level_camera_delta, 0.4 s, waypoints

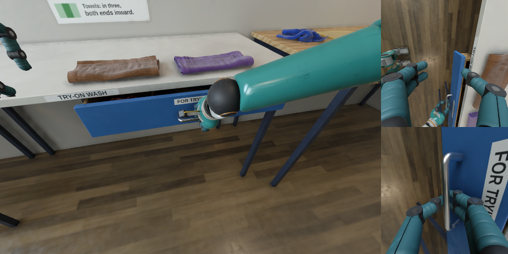R 35 341 403, -14 77 63, -17 -64 75, 0, tips 0 -3 144, 12 5 146, -12 5 146. L -322 118 263, -3 99 13, -19 -14 97, 65, tips 0 42 145, 12 -41 147, -12 -41 146. Base. Head -12 43. Camera 1048, 0 68 73, 100 0 0

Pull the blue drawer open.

R533495337500500500500t500520487i500485493m500483491 L500499498500500500501t500501500i500500500m500500500 B500500500
